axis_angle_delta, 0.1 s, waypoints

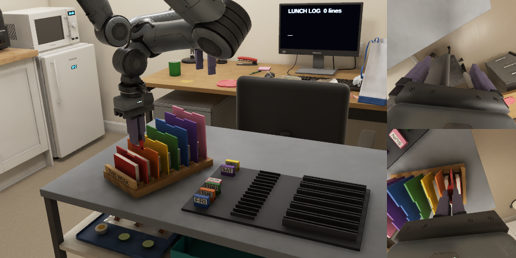R 155 -41 986, 0 0 -100, -95 -31 0, 11. L 555 350 1048, 0 0 -100, 0 100 0, 94. Base. Camera -129 -1056 1410, 38 85 -36, 91 -42 -4

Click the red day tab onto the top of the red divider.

right position: -1.3 3.4 -1.6; rotation: -0.13 -0.02 -0.99 2.3; gripper: 0.0
left position: 0.0 0.0 0.0
base: 0.0 0.0 0.0
